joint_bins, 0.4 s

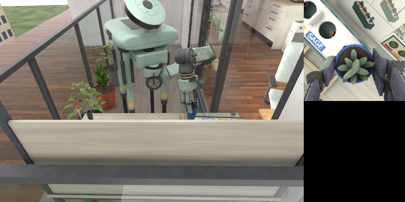R joints -68 115 56 115 68 102 -75, 632 23 231, 27 9 -96, 32 -95 0, 54. Torso joints 619. Base. Camera 1230 -437 807, -74 31 -59, 40 92 -3

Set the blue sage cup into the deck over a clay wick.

118 122 144 104 148 131 133 96 128 128 128 128
